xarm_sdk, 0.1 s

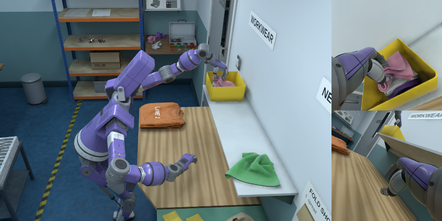R 466 -259 953, 37 44 -82, 52 63 57, 33, tips 15 23 124, 21 71 125, 4 71 125, -13 72 122. L 698 163 1277, 10 0 -100, -100 0 -10, 19, tips 15 -31 124, 21 -65 125, 4 -66 125, -13 -61 122. Base. Camera 265 -1465 2141, 4 83 -56, 100 -5 1
right.set_servo_cartesian([466.2, -259.5, 952.9, 145.1, 0.1, 140.2])
right.set_gripper_position(294)
right.move_thumb(15.1, 22.5, 124.4)
right.move_index(20.8, 70.6, 125.2)
right.move_middle(4.0, 71.0, 124.9)
right.move_ring(-12.6, 71.5, 121.7)
left.set_servo_cartesian([697.9, 162.8, 1277.3, -174.5, 0.0, -89.9])
left.set_gripper_position(169)
left.move_thumb(15.4, -31.2, 123.8)
left.move_index(21.0, -65.2, 124.7)
left.move_middle(4.0, -65.5, 125.4)
left.move_ring(-12.7, -61.1, 121.9)
base.move(0.0, 0.0, 0.0)

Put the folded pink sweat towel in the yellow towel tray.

right.set_servo_cartesian([466.2, -259.6, 952.8, 145.1, 0.1, 140.2])
right.set_gripper_position(298)
right.move_thumb(15.1, 22.4, 124.5)
right.move_index(20.7, 70.5, 125.2)
right.move_middle(4.6, 71.5, 125.5)
right.move_ring(-12.1, 71.8, 121.6)
left.set_servo_cartesian([692.6, 162.8, 1285.3, -175.5, 0.0, -89.9])
left.set_gripper_position(170)
left.move_thumb(15.4, -31.1, 123.8)
left.move_middle(4.0, -65.4, 125.4)
left.move_ring(-12.7, -60.3, 121.8)
